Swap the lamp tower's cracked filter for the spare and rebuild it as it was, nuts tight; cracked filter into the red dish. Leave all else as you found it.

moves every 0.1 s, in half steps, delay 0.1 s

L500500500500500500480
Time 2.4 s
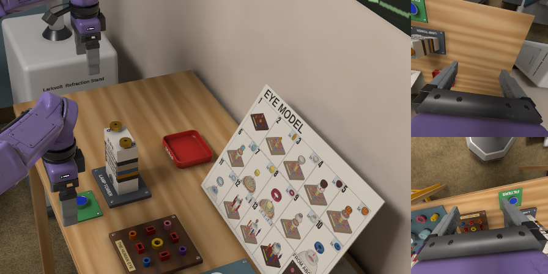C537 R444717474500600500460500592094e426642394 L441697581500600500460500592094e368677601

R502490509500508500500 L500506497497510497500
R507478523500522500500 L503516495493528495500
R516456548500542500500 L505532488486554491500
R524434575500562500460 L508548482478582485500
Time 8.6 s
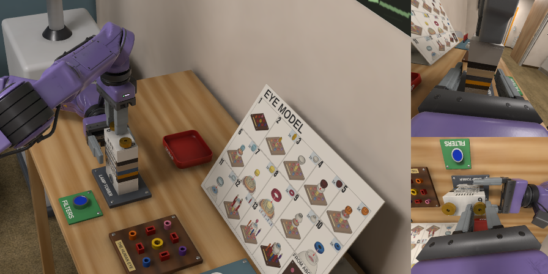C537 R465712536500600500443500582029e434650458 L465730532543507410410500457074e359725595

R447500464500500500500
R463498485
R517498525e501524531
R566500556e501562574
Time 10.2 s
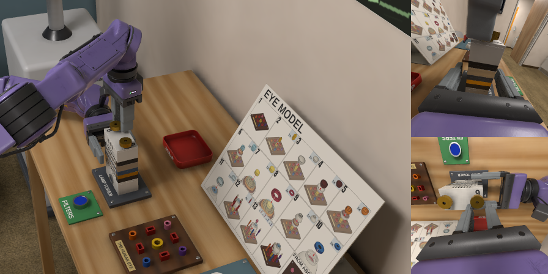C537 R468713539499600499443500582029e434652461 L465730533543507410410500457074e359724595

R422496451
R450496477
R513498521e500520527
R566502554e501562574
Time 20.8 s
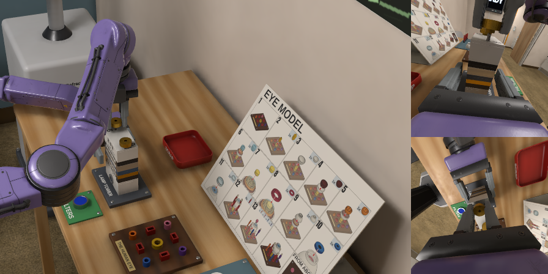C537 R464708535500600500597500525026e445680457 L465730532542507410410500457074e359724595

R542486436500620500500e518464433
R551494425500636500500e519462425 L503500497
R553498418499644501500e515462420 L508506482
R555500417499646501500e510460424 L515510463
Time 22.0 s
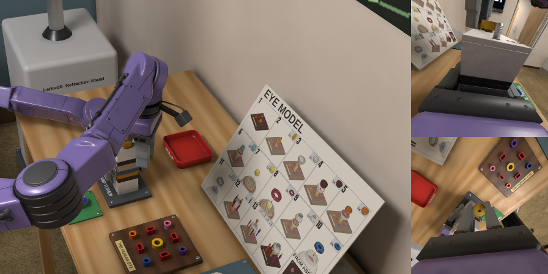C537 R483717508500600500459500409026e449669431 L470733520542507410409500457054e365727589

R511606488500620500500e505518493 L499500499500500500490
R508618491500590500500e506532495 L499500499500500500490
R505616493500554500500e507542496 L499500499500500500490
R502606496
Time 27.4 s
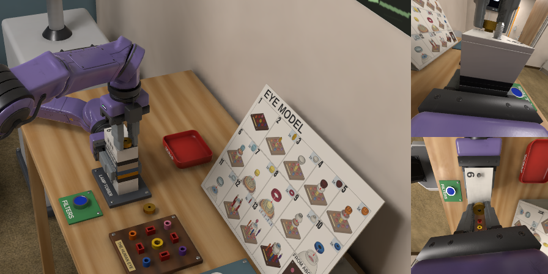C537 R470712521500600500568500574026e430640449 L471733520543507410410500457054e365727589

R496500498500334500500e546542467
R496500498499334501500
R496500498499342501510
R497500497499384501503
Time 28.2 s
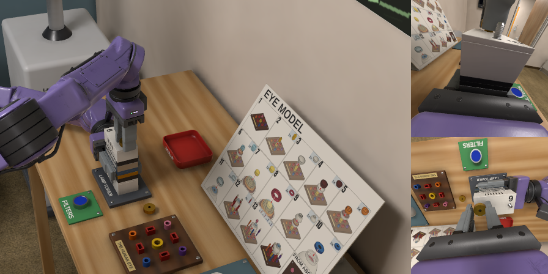C537 R471712521500600500448500586029e439649444 L471733520543507410410500457054e365727589

R455500468e496478453
R445500468
R462498488
R518498524
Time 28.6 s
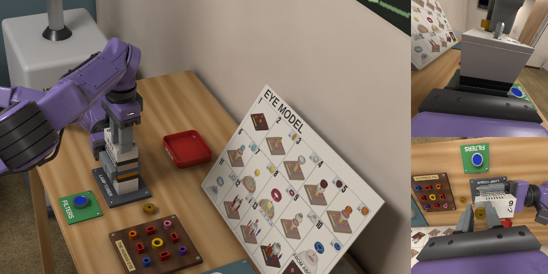C537 R466712518500600500448500585029e438646439 L470733520543507410410500457054e365727589

R568500552
R577502541
R549502516
R484500476e503490468
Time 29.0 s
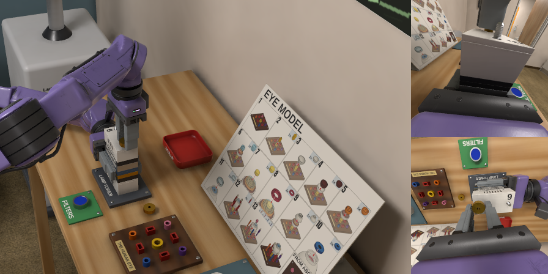C537 R474712524500600500448500585029e439650448 L471733520543507410410500457054e365727589

R432498448e497466425
R422498457
R450498480
R514498519 L500500500
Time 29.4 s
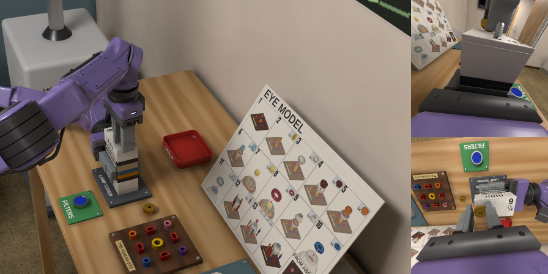C537 R466712518500600500448500585029e438646439 L470733520543507410410500457054e365727589

R568500549
R575500543
R549502516
R484500476e503490468
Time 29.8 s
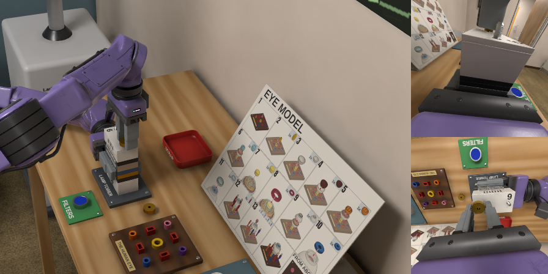C537 R474712524500600500448500585029e439650448 L470733520543507410410500457054e365727589

R432500448e497466425
R422498457
R450498480
R513498521
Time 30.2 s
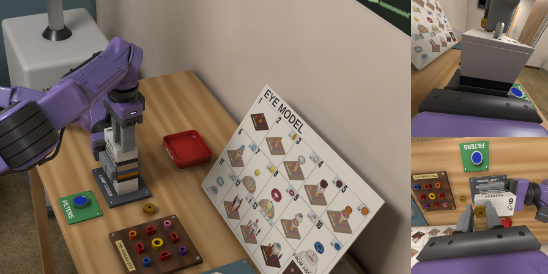C537 R466712518500600500448500585029e438646439 L470733520543507410410500457054e365727589

R566500551
R577502541
R549502516
R484502476e505492466
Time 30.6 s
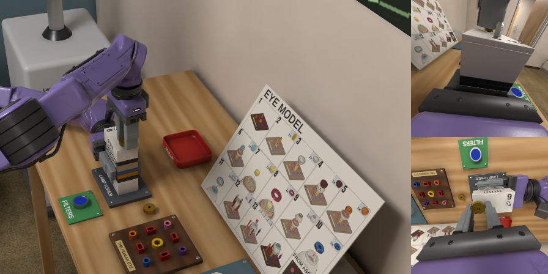C537 R474712524500600500448500585029e439650448 L470733520543507410410500457054e365727589

R434498449e497466425
R422498457
R450498480
R514498519
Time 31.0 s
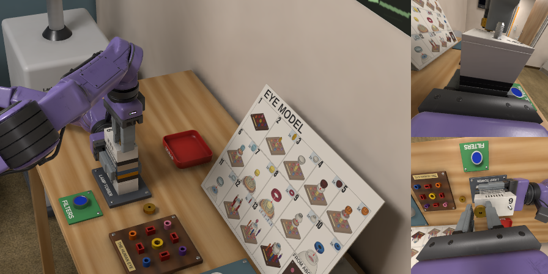C537 R466712518500600500448500585029e438646439 L470733520543507410410500457054e365727589

R568498549
R575500543
R549502516
R483502475e503490468
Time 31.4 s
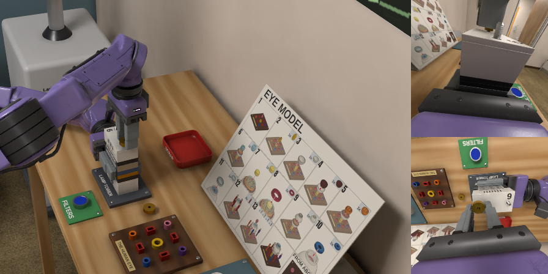C537 R474712524499600500448500585029e439650448 L471733520543507410410500457054e365727589

R436500449e497468428
R445498466e498474446
R486498494e499496490
R514498509
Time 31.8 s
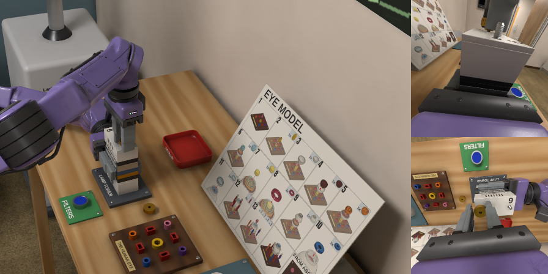C537 R468712519500600501448500585029e439647441 L470733520543507410410500457054e365727589

hold
R508500506
hold
hold
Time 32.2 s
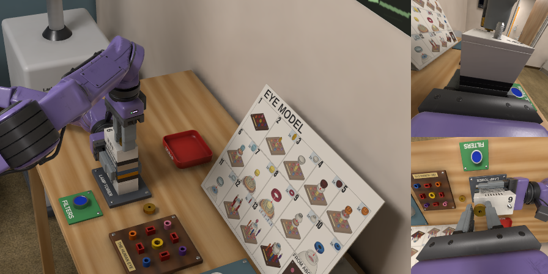C537 R470712521500600500448500585029e439648443 L471733520543507410410500457054e365727589

hold
R514500506
R519500507
R492500488
R457500466
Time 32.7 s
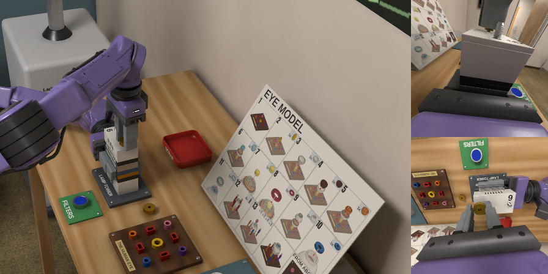C537 R472712522500600500448500585029e439649444 L471733520543507410410500457054e365727589

R445500468
R462498488
R518498524e504516531
R569500551e511544570
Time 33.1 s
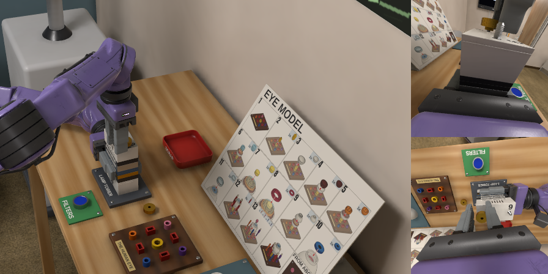C537 R465712518500600500448500585029e438645440 L471733520543507410410500457054e365727589

R577502541
R549502516
R484500476
R434498449
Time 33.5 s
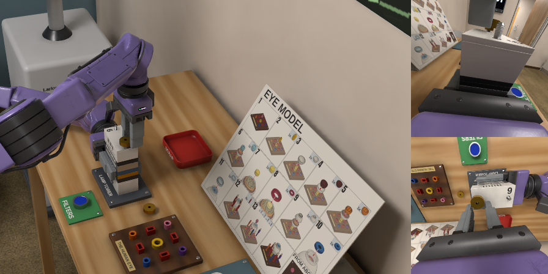C537 R475712523500600500448500585029e439650447 L471733520543507410410500457054e365727589

R422498457e490462434
R450498480
R514498519
R568500549
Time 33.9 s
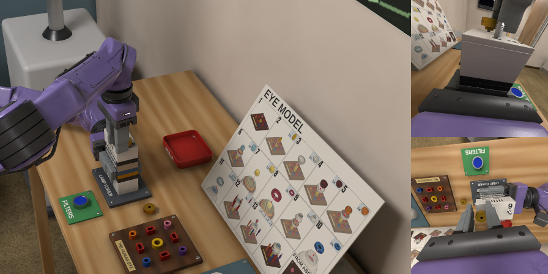C537 R465712518500600501448500585029e438646440 L471733520543507410410500457054e365727589

R575502543
R549502516
R484500476e503490468
R434498449e497464425
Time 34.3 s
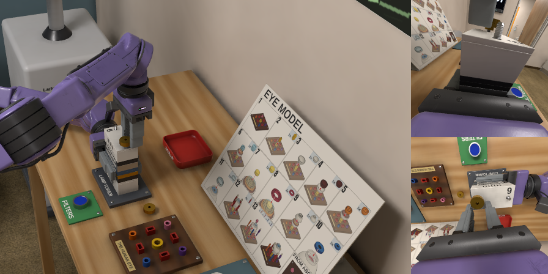C537 R475712523499600500448500585029e439650447 L471733520543507410410500457054e365727589

R422498457e493464432
R450498480
R513498521
R567498548
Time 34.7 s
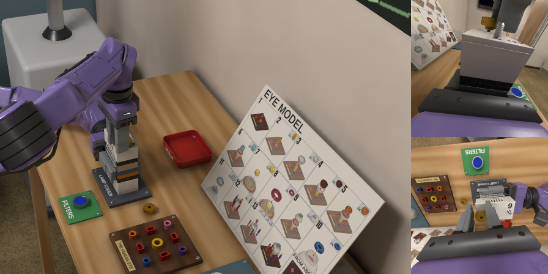C537 R466712518500600501448500585029e438646440 L471733520543507410410500457054e365727589

R575502543
R549502516
R484502476e503490468
R436498449e497466428
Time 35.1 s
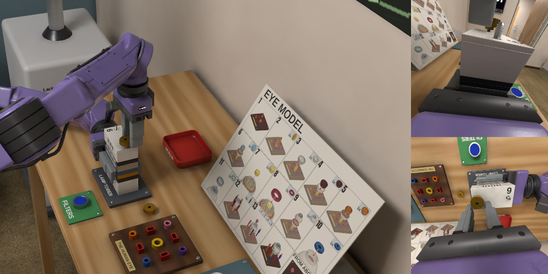C537 R475712524500600500448500585029e439650447 L471733520543507410410500457054e365727589

R445498466
R486498494
R515498511
hold
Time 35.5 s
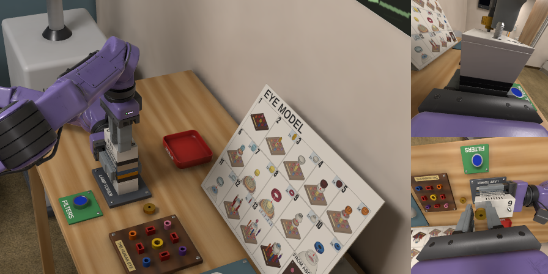C537 R468711520500600500448500585029e438647442 L470733520543507410410500457054e365727589

hold
R501500501500500500485
hold
hold
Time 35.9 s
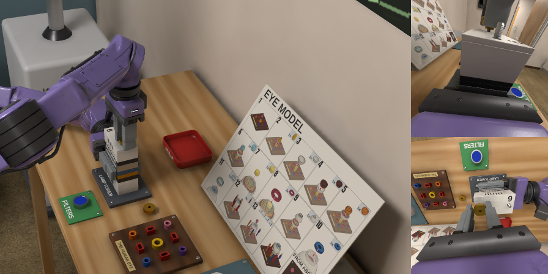C537 R470711521500600500448500585026e438648443 L471733520543507410410500457054e365727589

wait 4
R501498499
R501494499
R501494499499496499500
R501494499499492499500
R501494499499480499500
R501494499500464500500
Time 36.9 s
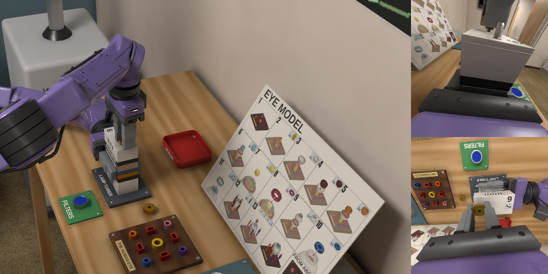C537 R470711521500600500446500584026e439648443 L471733520543507410410500457054e365727589

R501494499500426500500e516522491
R500494500500388500500
R500494500500358500500e528544486
R500498500500354500500
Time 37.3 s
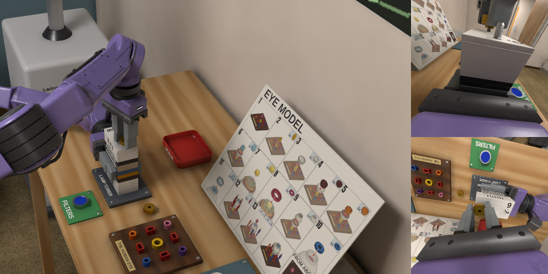C537 R470711521500600500417500555026e441652442 L471733520543507410410500457054e365727589

R500500500500390500500
R500500500500436500500
hold
R500500500
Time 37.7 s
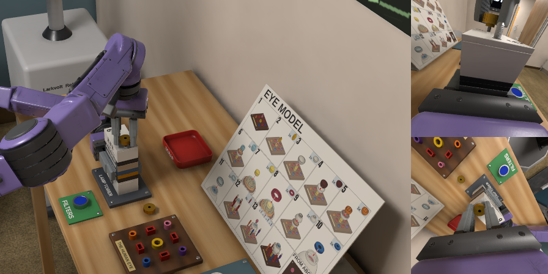C537 R470711521500600500400500501026e444656441 L471733520543507410410500457054e365727589

hold
hold
R501484492500496500500
R503474479500490500500
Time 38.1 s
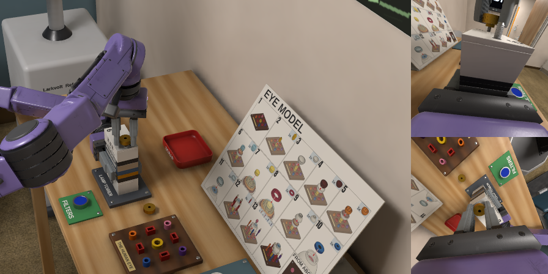C537 R470711521500600500400500499026e444656441 L471733520543507410410500457054e365727589

R506474449500476500500e506498449
R512492420500462500500e513512421
R513530409500454500500e520532408
R512568414500452500500e521548412
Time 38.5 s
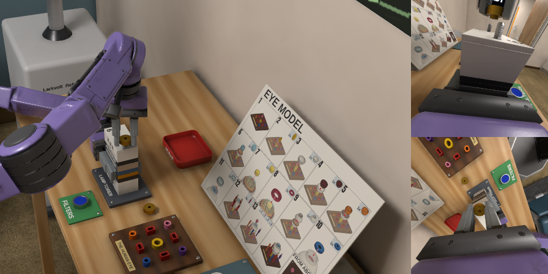C537 R471708513500600500401500486026e445657431 L471733520543507410410500457054e365727589

R507604432499456501500e521560430
R504624453500460500500e521572449
R502636469500472500500e519572467 L500494500
R500638482500482500500e515570478 L500488500
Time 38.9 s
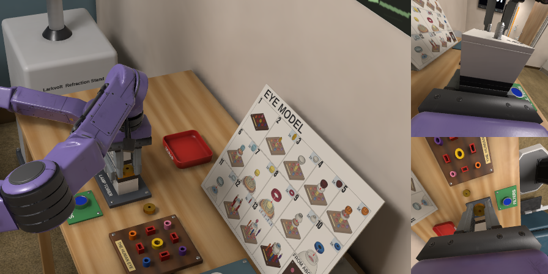C537 R473723502500600500407500463026e449667422 L471733520543507410410500457054e365727589

R499624490e512560492 L500476500
R499604496e510550502 L500462500
R499578499e506536500 L499450499
R497556500e504528502 L497444500
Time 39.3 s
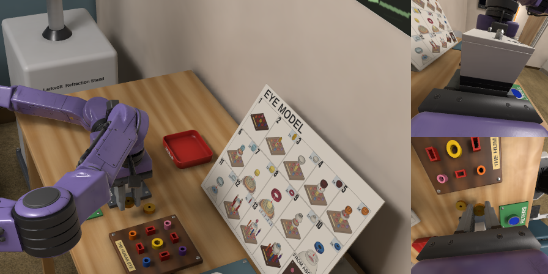C537 R473743501500600500409500458026e450676421 L471730520543507410410500457054e365725590

R499534499 L497442500
R497518500500498500512 L499446501
L499456499
R497496500 L499468499
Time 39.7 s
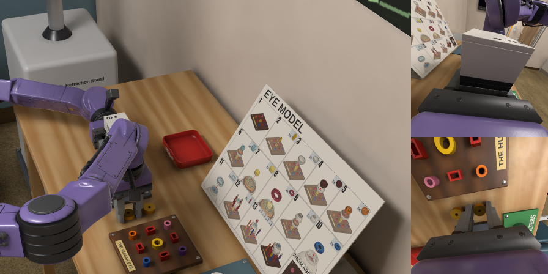C537 R473749501500600500410500457038e451678421 L471722520543507410410500457054e366723592

R497478500 L499480499
R495460497500494497500
R479450492503474492500
R463448485504448483500
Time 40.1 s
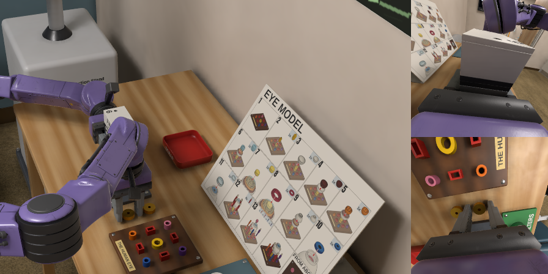C537 R473745501500600500410500456038e450675420 L471719520543507410410500457054e366722592

R444452483506420471500e488492438
R431454486505400458500e486498433
R431460500503396444500e488504444
R435466517501402432500e492502467
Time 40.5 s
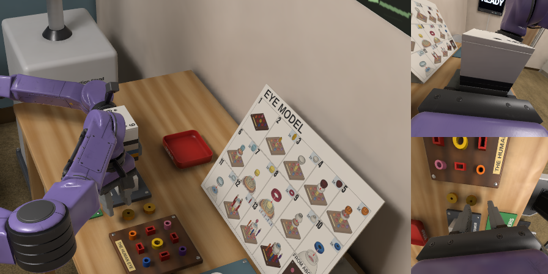C537 R465738498515599506438515423038e448674410 L471719520543507410410500457054e366722592

R445472535500416425500e499502496
R455476548499428423500e506502519
R461478553496438420500
R464478556495446419500
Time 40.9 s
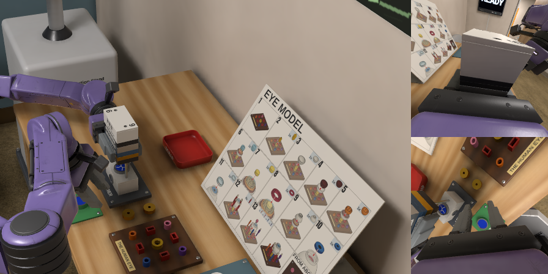C537 R457734503547586521488530405038e449674411 L471719520543507410410500457054e366722592

R464478556491452414500e513494584
R468476558488456414500e511496597
R479478561484462413500e506500612
R495482566482468417500e500502615
